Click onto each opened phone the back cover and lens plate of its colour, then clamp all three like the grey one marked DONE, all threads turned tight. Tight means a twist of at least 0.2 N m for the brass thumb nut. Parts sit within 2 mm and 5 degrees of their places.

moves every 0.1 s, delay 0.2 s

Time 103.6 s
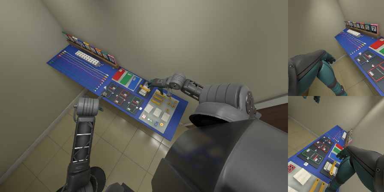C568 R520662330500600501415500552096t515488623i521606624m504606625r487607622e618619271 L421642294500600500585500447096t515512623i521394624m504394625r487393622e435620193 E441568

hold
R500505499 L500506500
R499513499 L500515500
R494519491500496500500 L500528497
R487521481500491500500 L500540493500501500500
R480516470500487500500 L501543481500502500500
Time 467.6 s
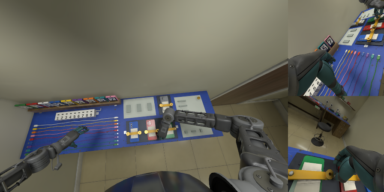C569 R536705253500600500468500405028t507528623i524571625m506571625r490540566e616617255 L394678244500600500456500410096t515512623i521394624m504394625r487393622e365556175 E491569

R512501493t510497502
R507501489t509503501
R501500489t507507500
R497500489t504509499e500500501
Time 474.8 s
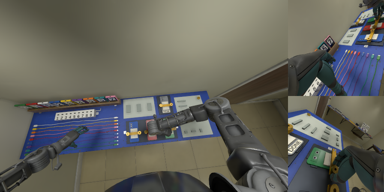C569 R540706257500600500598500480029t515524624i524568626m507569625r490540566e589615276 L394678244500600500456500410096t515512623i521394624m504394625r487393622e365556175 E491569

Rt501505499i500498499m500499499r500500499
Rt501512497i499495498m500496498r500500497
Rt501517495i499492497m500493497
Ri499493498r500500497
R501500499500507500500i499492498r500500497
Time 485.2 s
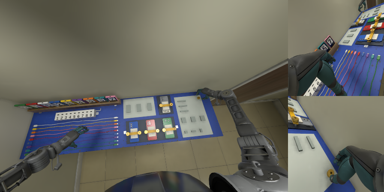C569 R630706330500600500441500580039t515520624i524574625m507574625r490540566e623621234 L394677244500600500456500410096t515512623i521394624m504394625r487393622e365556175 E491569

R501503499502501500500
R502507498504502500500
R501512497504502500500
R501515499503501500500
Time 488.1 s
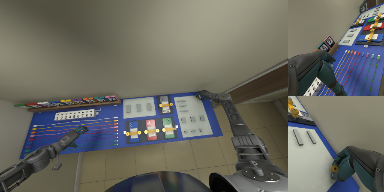C569 R630713329500600506442495582020t515528625i524563625m506562626r490540562e619625235 L394677244501600500456500410096t515512623i521394624m504394625r487393622e365556175 E491569

R500494500
R500488500t502512497m500495498r500501497
R500479499t501510498i499494498
R498471497500498500500r500501498e519485485
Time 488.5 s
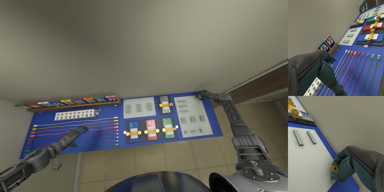C569 R630712329500600506442495581020t515528624i524563625m506562625r490541559e620625234 L394677244500600500456500410096t515512623i521394624m504394625r487393622e365556175 E491569

R493465492500495500500e523479481
R487464487500492500500m500496498r500501499
R479476480499488500500t502512497m500495498r500501499
R473490474499484500500t502514496
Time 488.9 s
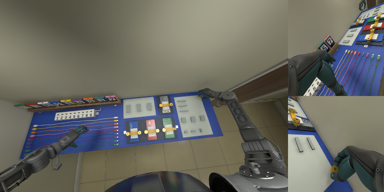C569 R629701328500600506440495580020t515527625i524562625m506562625r490542556e627619228 L394677244501600500456500410096t515512623i521394624m504394625r487393622e365556175 E491569

R469498471499481500500t502515496i498493498m500494498
R469500470500481499500
R469500470500481499500
R469500469499481500500t501512497i499493498m500494498
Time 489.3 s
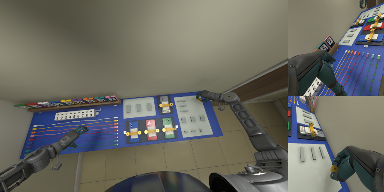C569 R618695318500600505424497565020t515528625i524563625m506562625r490543555e632614220 L394677244500600500456500410096t515512623i521394624m504394625r487393622e365556175 E491569

R469500470499481500500t501510498m500495498
R469500470499481500500i499494498
R469500470499481499500
R469500470499480499500m500496498e505492498
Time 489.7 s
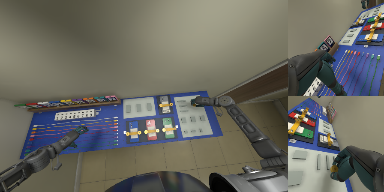C569 R605695305500600504409498541020t515527625i524563625m506562625r490543555e634611214 L394677244500600500456500410096t515512623i521394624m504394625r487393622e365556175 E491569

R468500470499481500500
R468500470499481500500
R468500470499481500500
R469500470499481500500
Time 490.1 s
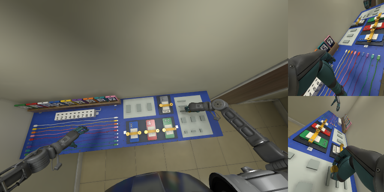C569 R592695292500600504401500514020t515527625i523563625m506562625r490543555e636609213 L394677244500600500456500410096t515512623i521394624m504394625r487393622e365556175 E491569

R469500470498481500500
R469500470499481500500
R468499471499481500500
R469500470499481500500
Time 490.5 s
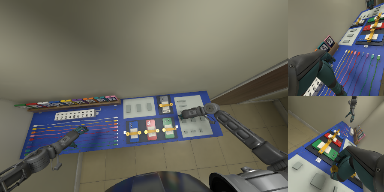C569 R578695279500600502401501486020t515527625i523563625m506562625r490543555e636608213 L394677244500600500456500410096t515512623i521394624m504394625r487393622e365556175 E491569

R472504473499483500500
R476508477499485500500
R483512484499490500500
R490514491500494500500
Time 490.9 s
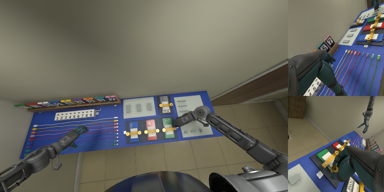C569 R566696267500600501408501460020t515527625i523563625m506562625r490543555e634611215 L394677244500600500456500410096t515512623i521394624m504394625r487393622e365556175 E491569

R496510496
hold
hold
hold
